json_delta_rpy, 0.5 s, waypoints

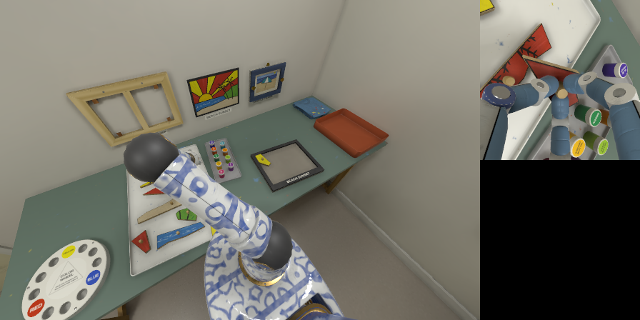R 629 64 106, 65 -17 -74, 9 -95 30, 8, tips 0 -10 146, 11 6 146, -11 7 145. Base. Head -29 51. Camera 7 114 800, 55 -31 -78, -48 -87 0

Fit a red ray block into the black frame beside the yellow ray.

{"arm": {"position": {"x": -48.2, "y": -89.3, "z": 1.0}, "rotation": {"roll": 6.8, "pitch": -1.9, "yaw": -16.8}, "grip": 0.00, "thumb": {"thumb_x": 0.0, "thumb_y": 5.0, "thumb_z": -2.0}, "index": {"index_x": -4.9, "index_y": -2.9, "index_z": -1.9}, "middle": {"middle_x": 5.0, "middle_y": -5.0, "middle_z": -3.0}}, "base": {"forward": 0.1, "left": -0.1, "turn_left": 0.0}, "head": {"pan": 0.4, "tilt": -0.8}}
